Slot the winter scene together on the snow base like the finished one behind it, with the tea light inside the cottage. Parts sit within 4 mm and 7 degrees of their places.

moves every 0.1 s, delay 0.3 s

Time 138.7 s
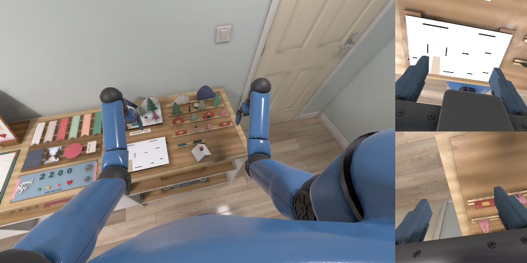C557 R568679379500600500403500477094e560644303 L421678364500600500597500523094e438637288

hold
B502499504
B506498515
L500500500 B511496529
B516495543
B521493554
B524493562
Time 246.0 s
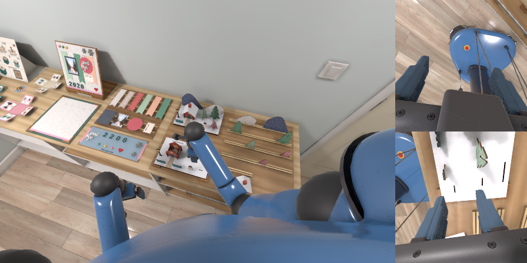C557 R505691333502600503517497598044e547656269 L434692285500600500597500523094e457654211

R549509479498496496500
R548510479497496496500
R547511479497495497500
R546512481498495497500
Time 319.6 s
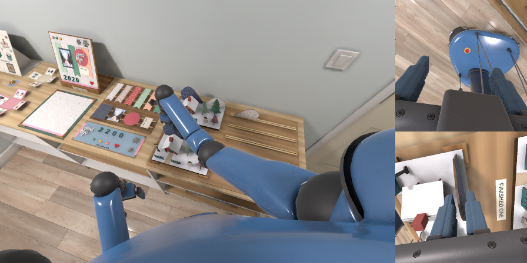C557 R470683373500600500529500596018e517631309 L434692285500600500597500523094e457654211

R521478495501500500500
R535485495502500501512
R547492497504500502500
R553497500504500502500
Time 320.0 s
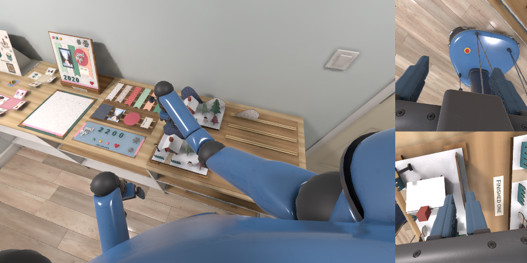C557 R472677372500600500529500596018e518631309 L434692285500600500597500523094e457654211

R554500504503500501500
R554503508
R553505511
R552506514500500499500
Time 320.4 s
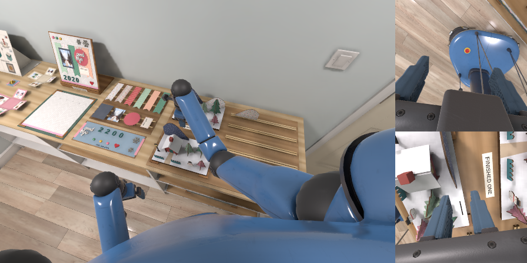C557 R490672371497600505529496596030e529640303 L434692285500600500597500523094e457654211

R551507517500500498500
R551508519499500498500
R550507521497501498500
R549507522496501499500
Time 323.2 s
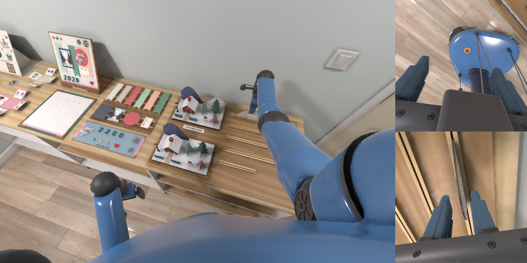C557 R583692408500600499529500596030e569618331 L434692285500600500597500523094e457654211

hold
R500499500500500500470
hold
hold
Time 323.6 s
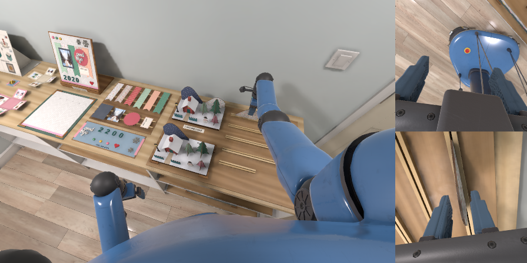C557 R583694408500600500529500596030e569617331 L434692285500600500597500523094e457654211

hold
hold
hold
hold
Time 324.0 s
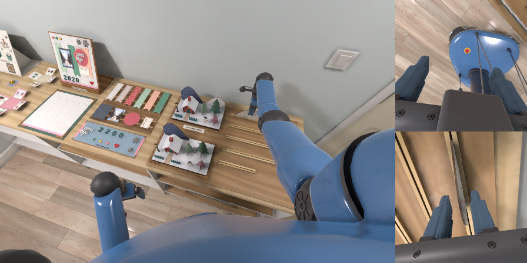C557 R583694408500600500529500596026e569617331 L434692285500600500597500523094e457654211

hold
hold
hold
R500489500
R498476499
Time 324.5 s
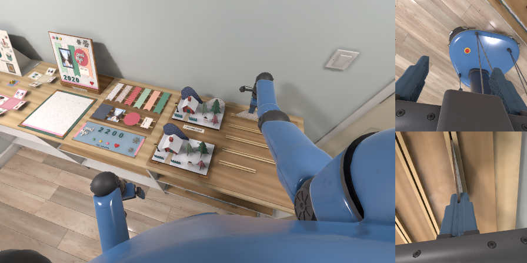C557 R583694408500600500529500596002e569617331 L434692285500600500597500523094e457654211

R492468495
R484468488
R473474480
R464483473
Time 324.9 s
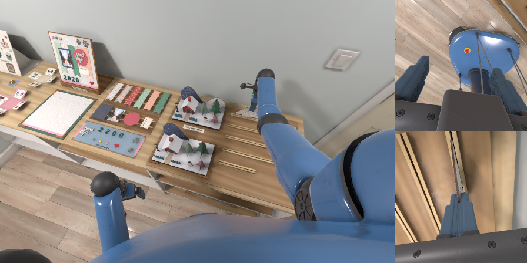C557 R582688407500600500529500596002e568619329 L434692285500600500597500523094e457654211

R458492469
R456499468
R455504467
R455507467
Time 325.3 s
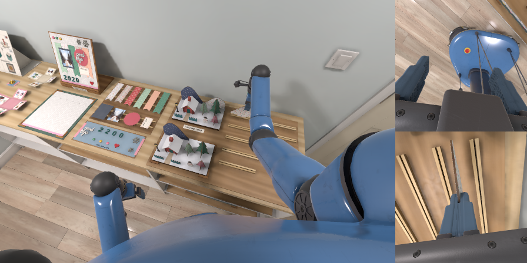C557 R570678398500600501529499596002e563631321 L434692285500600500597500523094e457654211

R455509468
R455510468
R456511468
R456511468
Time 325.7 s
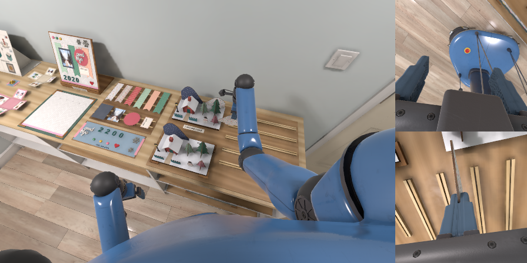C557 R550680383500600501529499596002e554641308 L434692285500600500597500523094e457654211

R458510469
R461508471
R467506476
R473505481
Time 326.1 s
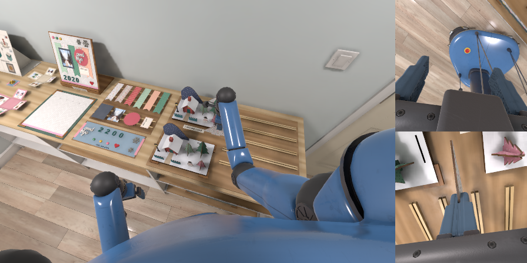C557 R531684369501600501529499596002e548648296 L434692285500600500597500523094e457654211

R482504487
R489502492
R495501496
hold
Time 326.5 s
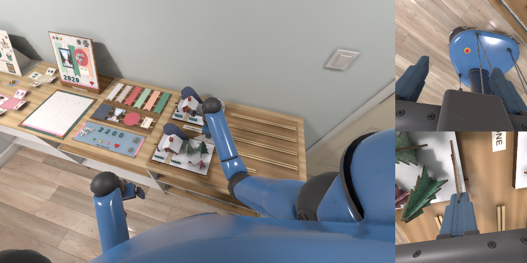C557 R518687359500600501529499596002e544651288 L434692285500600500597500523094e457654211

hold
R498502503500499501500
R495505504500499502500
R496506503
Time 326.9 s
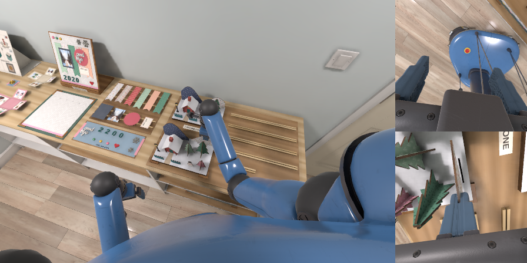C557 R515688358500600500529500596002e544651286 L434692285500600500597500523094e457654211

R498505502
R500503502
hold
R501502503
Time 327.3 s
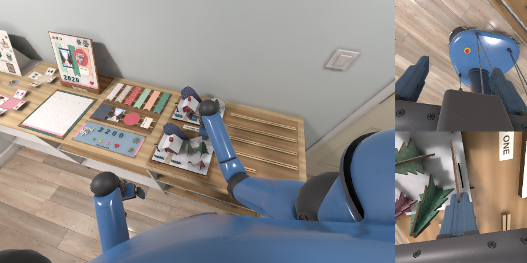C557 R514690359498600500528500596002e543651287 L434692285500600500597500523094e457654211

R501502504
R501502505
R501502504
R500502501
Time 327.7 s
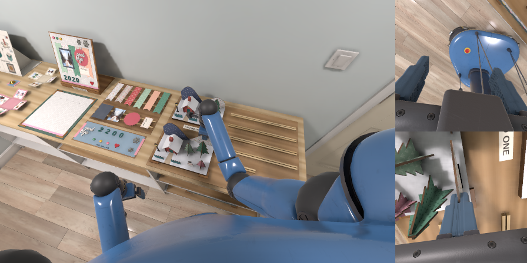C557 R514690360498600500528501596002e543651288 L434692285500600500597500523094e457654212

R499504498501500499500
R499506498501500498500
R499506499
hold
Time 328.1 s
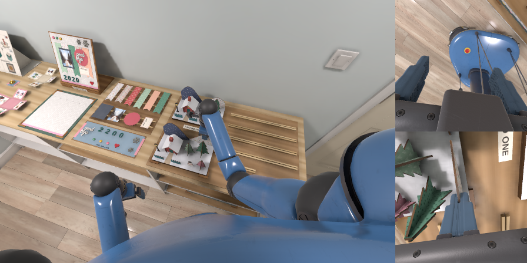C557 R514691360498600499528501596002e543650289 L434692285500600500597500523094e457654211

hold
hold
R500501500500500500516
hold
hold
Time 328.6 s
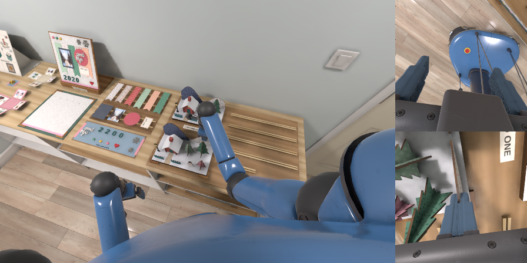C557 R514693360500600500528500596002e543651287 L434692285500600500597500523094e457654211

hold
hold
hold
R500493500
R500481500
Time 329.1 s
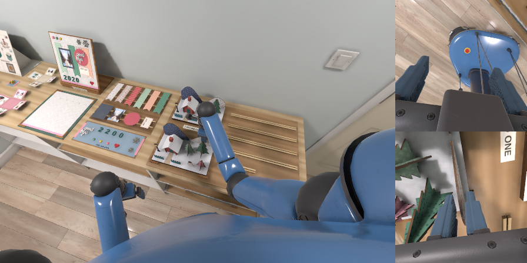C557 R514693360500600500528500596018e543651287 L434692285500600500597500523094e457654211

R504475499501500501500
R511477497504500502500
R522485493506500502540
R535496489506500501540
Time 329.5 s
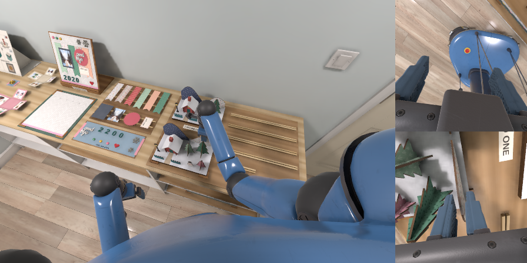C557 R514689360500600500528500596018e543651288 L434692285500600500597500523094e457654211

R544508486504500500540
R548516484500500499540
R547519482495500498537
R544519483493500498500
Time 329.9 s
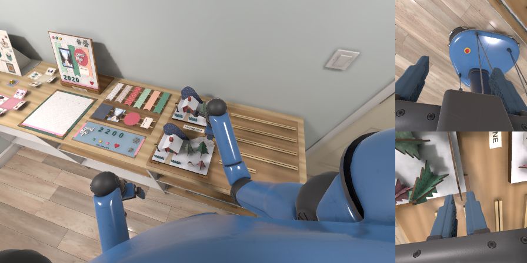C557 R523683357497600508528493596018e547653282 L434692285500600500597500523094e457654211

R540517485494500498500
R533513488496500499500
R524509491
R516505494
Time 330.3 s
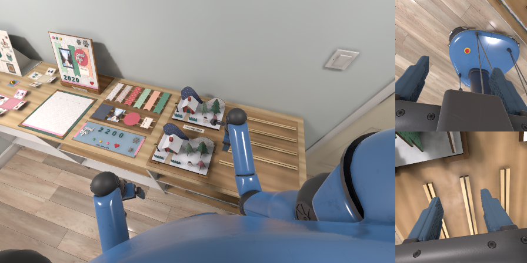C557 R544690350499600503528497596058e553656273 L434692285500600500597500523094e457654211

R509503496
hold
hold
R500499501
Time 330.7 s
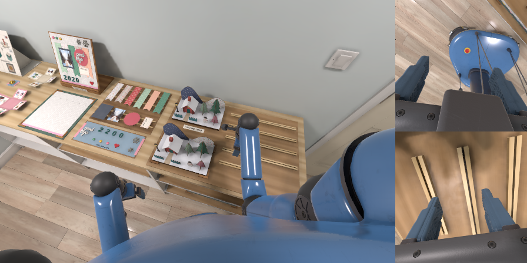C557 R555695346499600500528501596060e555656269 L434692285500600500597500523094e457654211

hold
hold
hold
hold
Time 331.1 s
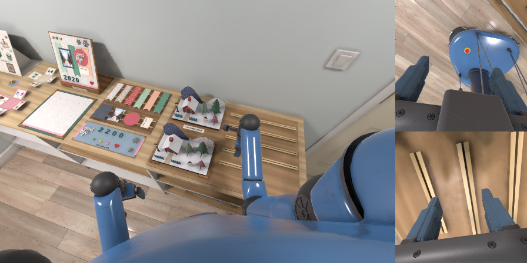C557 R556695345500600500528500596060e555656268 L434692285500600500597500523094e457654211

hold
hold
hold
hold
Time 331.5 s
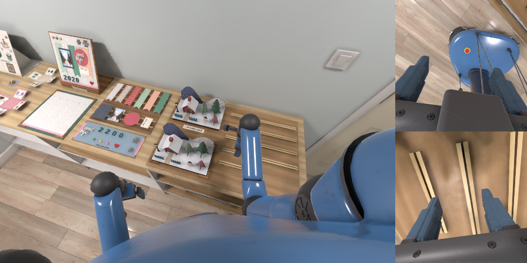C557 R556695346500600500528500596060e555656269 L434692285500600500597500523094e457654211

hold
hold
hold
hold
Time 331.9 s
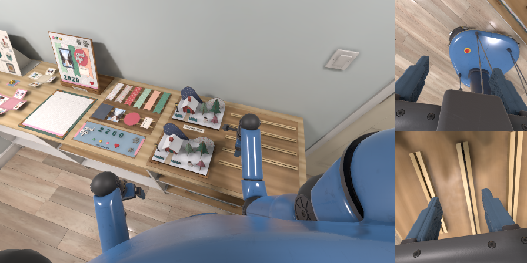C557 R556695346500600500528500596060e555656269 L434692285500600500597500523094e457654211

done
